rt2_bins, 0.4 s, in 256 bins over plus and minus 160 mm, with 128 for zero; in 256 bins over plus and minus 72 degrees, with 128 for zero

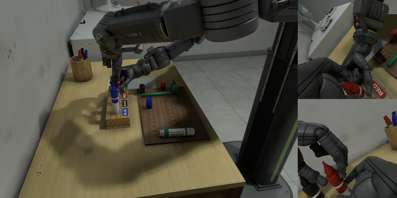R 565 12 829, 48 81 -33, 86 -50 1, 12, tips 13 21 104, 13 54 105, 5 37 53, -8 36 47, -18 35 43. L 564 16 869, 12 -1 -99, 9 100 0, 21, tips 16 -21 104, 20 -56 106, 4 -53 105, -8 -34 48, -18 -34 43. Base. Camera 555 682 1195, -13 -83 -54, -99 16 -1

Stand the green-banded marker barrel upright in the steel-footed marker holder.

0 128 128 128 128 128 128 194 128 125 129 128 132 129 128 127 134 128 126 134 128 127 133 128 128 128 128 128 128 163 126 129 128 128 125 127 129 125 128 128 129 133 128 128 131 128 128 128
